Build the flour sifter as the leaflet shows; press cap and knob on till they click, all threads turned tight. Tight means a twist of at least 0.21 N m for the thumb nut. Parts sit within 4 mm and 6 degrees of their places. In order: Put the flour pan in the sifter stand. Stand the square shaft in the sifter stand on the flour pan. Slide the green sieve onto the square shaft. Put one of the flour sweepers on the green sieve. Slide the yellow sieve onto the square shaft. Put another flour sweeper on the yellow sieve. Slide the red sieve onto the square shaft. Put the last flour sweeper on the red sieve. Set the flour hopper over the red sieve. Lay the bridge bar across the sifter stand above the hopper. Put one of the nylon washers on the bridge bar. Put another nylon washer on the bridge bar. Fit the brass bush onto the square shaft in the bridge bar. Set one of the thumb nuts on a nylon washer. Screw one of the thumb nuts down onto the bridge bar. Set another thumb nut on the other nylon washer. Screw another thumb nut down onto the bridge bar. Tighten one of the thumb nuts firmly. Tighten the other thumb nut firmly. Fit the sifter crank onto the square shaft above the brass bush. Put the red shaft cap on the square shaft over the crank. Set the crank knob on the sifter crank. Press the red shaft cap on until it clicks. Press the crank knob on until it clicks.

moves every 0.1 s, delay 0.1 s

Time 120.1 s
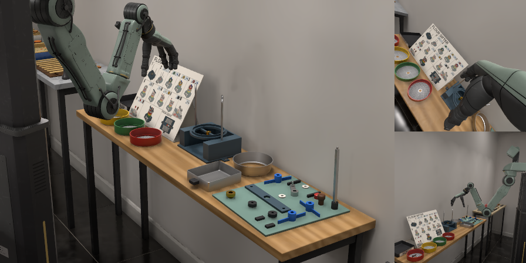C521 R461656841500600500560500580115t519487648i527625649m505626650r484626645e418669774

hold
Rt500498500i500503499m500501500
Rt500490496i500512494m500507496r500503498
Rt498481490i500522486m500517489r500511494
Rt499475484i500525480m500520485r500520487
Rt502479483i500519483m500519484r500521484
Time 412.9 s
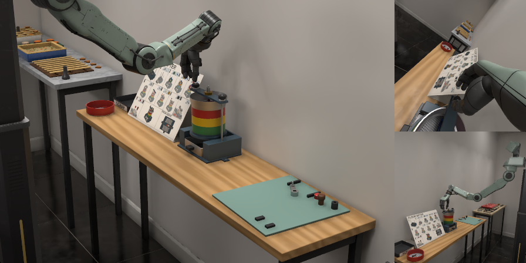C521 R495669867500600500448500586040t520527648i531586650m508585650r487548580e454626787

R506500501500485500500
R508500501500489500500i500499500
R507500501500493500500
hold
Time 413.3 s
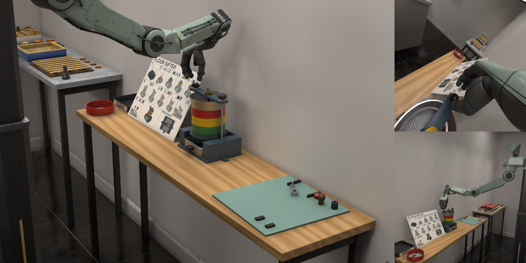C521 R498670867500600500431500573040t520527648i531586650m508586649r486548580e460615791

hold
hold
hold
hold
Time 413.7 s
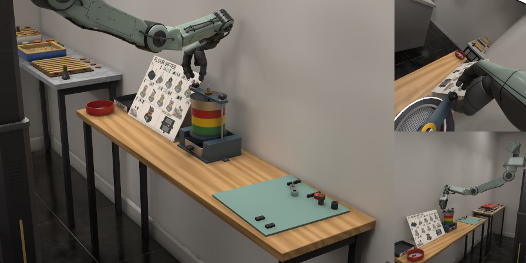C521 R498670867500600500430500572040t520527648i531585650m508586649r486548580e460615791

hold
R500508500
R500515500
R500517499
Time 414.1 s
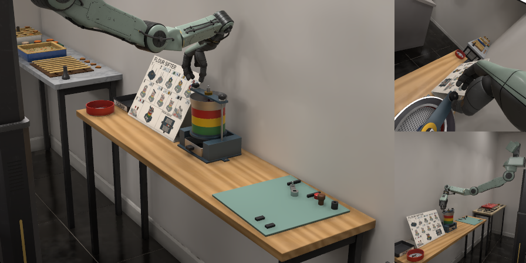C521 R498673867500600500431500572040t520527648i531585650m508586649r486548580e460615791

R501514499
R500509499
R500503500
hold
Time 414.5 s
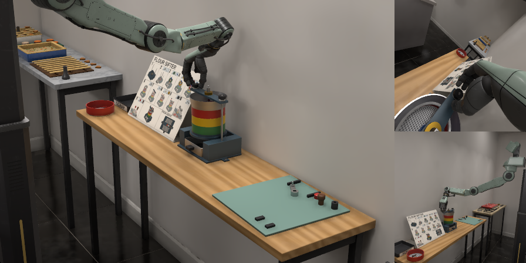C521 R498677867500600500431500572040t520527648i531585650m508586649r486548580e460615791

hold
Rt500503500i500497500m500497500
Rt500504500i500495500m500496500
Rm500496500
Rt500503500i500495500m500496500
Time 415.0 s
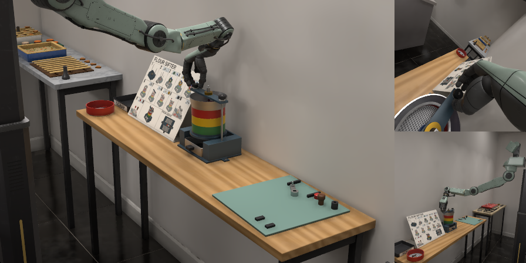C521 R498677867500600500431500572033t520530648i531581650m508582649r486548580e460615791

Rt500503500i500495500m500496500
Rt500503500i500495500m500496500
Rt500503500i500495500m500496500
Rt500504500i500495500m500496500
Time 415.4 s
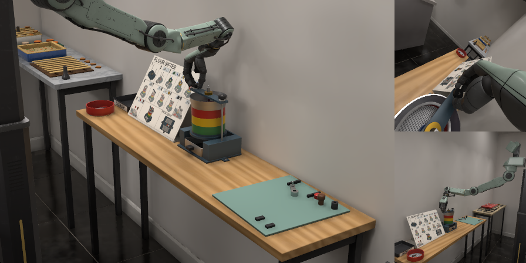C521 R498677867500600500431500572025t520533649i531576650m508578650r486548580e460615791

Rt500499500i500501500m500496500
Rm500496500
Rt500501500i499497499m500501500
Rt501514497i499491498m500495498r500500498
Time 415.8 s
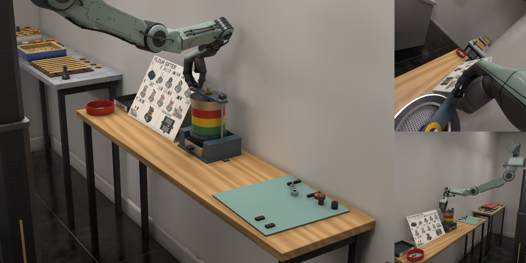C521 R498677867500600500431500572025t520532649i531576650m508575650r486548580e460615791

Rt502524493i498486496m500491495r500500496
Rt502521494i498488497m500491496
Rt502523493i498487496m499490496r500500496
Rt503524492r500500497
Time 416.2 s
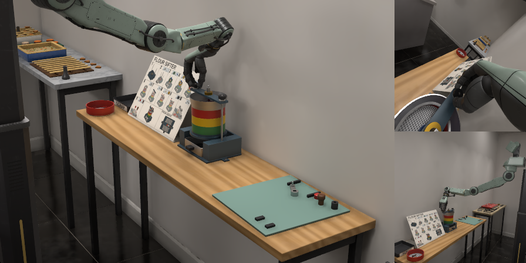C521 R498677867500600500431500572020t519535648i531574650m508574649r486549575e460614791

Ri498486495r500500497
Rt503525492m500490496r500501497
Rr500501497
R500500500500505499500t503526492i498485495r500501497
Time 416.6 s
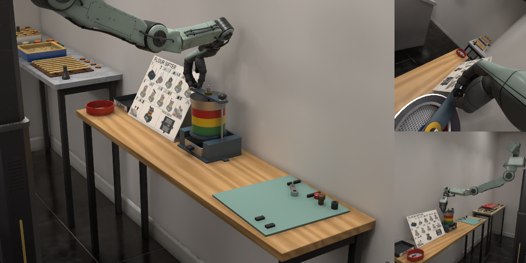C521 R498677867500600500431500572020t519535648i531574650m508574649r486549571e460614791

R500500500500513499500t504527491m499489495r500501497
R500500500500519500500t504530489i497483494m499487494
R500500500500524500500t505532488m499486494r500501498
R500500500500527500500t506533488i496483494r500502499
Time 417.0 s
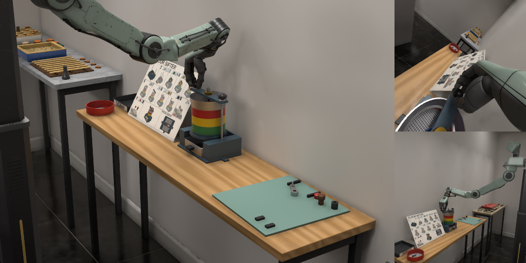C521 R498677867500600499452501588020t518535648i532573650m508574649r486550568e454627786

R500499500501527500500
R500500500501527500500
R501500500500528500500
R501500500500528500500
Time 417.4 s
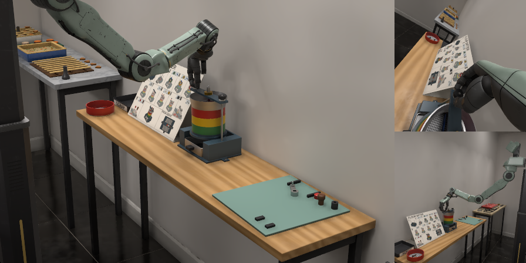C521 R498677867500600500492500600020t517535648i531573650m508574649r486552568e445639780

R501500500500527499500t509533487
R501500500499527499500
R501500500499528500500
R501500500500528500500
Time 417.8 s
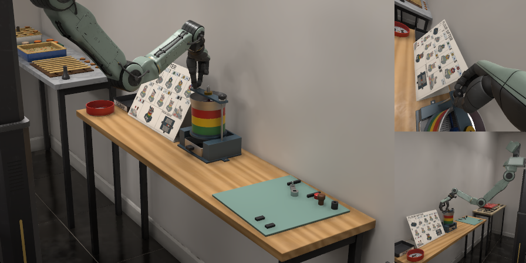C521 R498677867500600500533500595020t517535648i531573650m508574649r486552568e437646777

R501500500500528500500
R501500500500528500500
R501500500499528499500t511533488m499484493
R502500499499528499500
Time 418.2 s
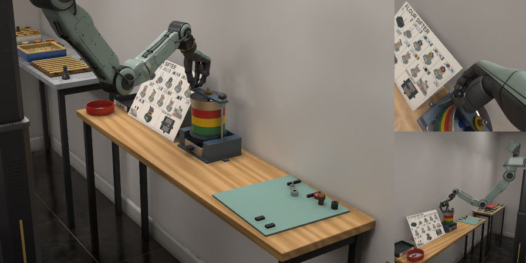C521 R498677868500600500568500573019t517536648i531571650m508576650r486552568e431649778

R502500499499528500500
R502500498499528500500
R502500498499529500500
R502499498500527500500t512532488m500483492
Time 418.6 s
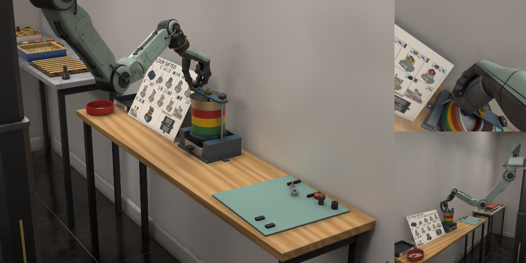C521 R498677868500600500592500539018t516537648i531570649m507576650r486552568e428647783

R502499498500518500500
hold
Rt515532488
hold
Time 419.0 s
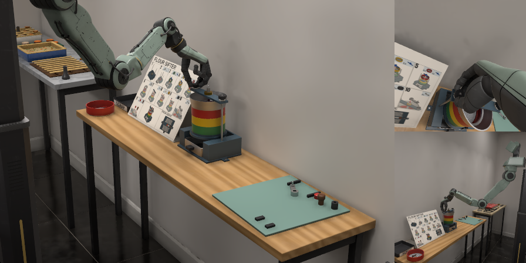C521 R498677868500600501597500525017t515537648i531570649m507576650r486552568e427646785

R502499497499502500500
R502499497499512500500
R502499497499523501500t516532488
R501500497499528501500
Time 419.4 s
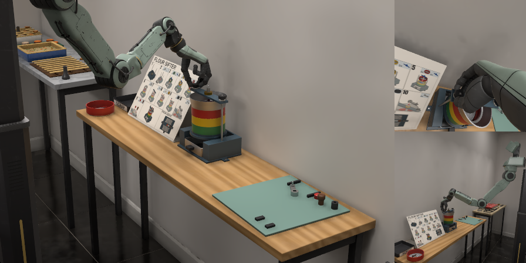C521 R498677868500600501600500509018t517536648i531570649m507575650r486552568e427644789

R501499497499527500500
R501499497499518500500
hold
hold
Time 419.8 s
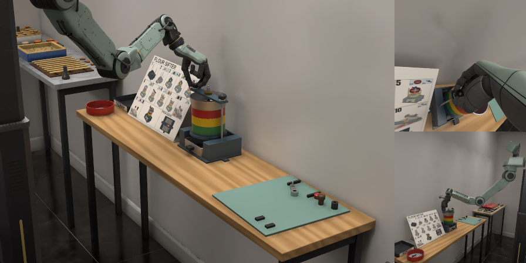C521 R498677868500600501599500484018t518536648i531570649m507576650r486552568e427639794

R501499497499513501500
R500500497499525501500
R500500497499529501500
R500500497499527501500
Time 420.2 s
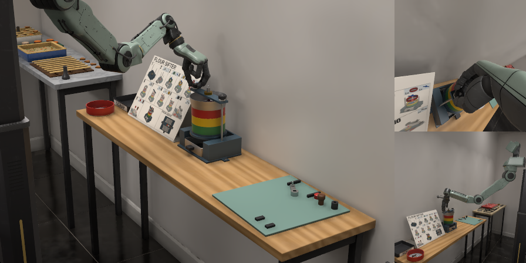C521 R499677868500600501591500458018t516536648i531569649m507576650r486552568e430631801

R500499496499518501500t517532487m500481491
R499499495499508501500t516534487i497486495m499478491
Rt504529489m499477490
Rt491519492m499483493
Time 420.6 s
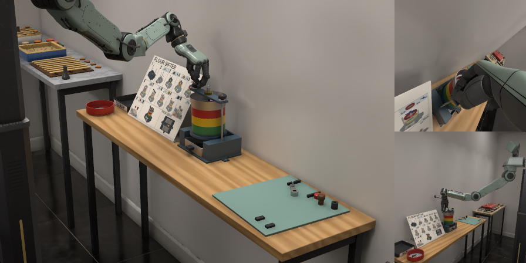C521 R500677868501600500583500444000t534551644i530564648m507573649r486552568e432625805

R498498498500500500500t490519492i498489496m500484493
Rt491520491m500483493
Rt492521491i498489495m500482493
Rt492522491i498488495
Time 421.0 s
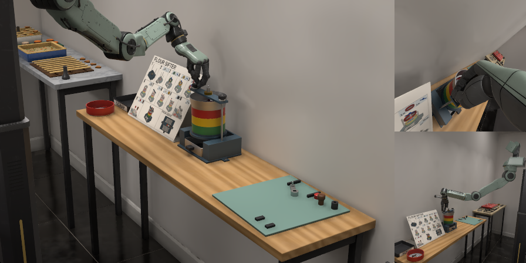C521 R500677868502600501583499445000t533550645i530563648m508573650r486552568e432625805

hold
R499499499500500500500t492523490i497488495m499481491
hold
Rm498481491
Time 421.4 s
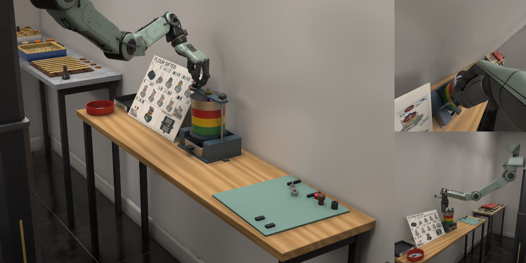C521 R501677868502600501583499444000t533550646i529563648m509572650r486552568e432625805

hold
R500500500500500500500t492522489
hold
R496499501t493517490i498486494
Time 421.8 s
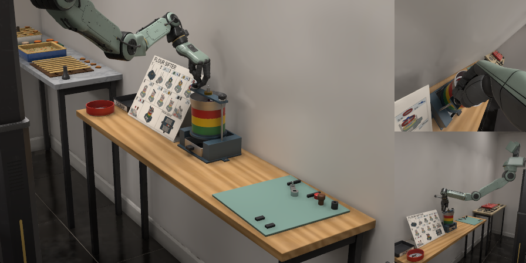C521 R502677868503600502583498444000t532554644i529566649m507566649r486552568e432625805

Ri498487494
Rt496515491i498487495
Rt494508494i500493497m500492495r500499501
Rt491488501i502509501m501506499r500497506
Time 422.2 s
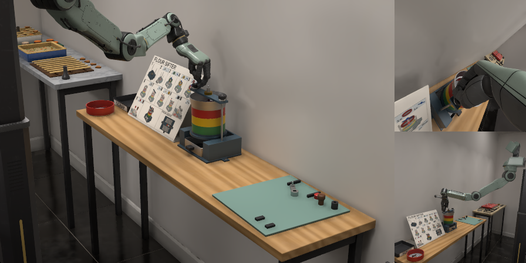C521 R502677868503600501583498444000t531554643i527566649m507566649r486552568e432625804

Rt489471504i502521502m501517501r500498507
Rt488468505i502522502m501519501r500497509
Rt488468505m501515501r500499507
Rt491480503m500506501
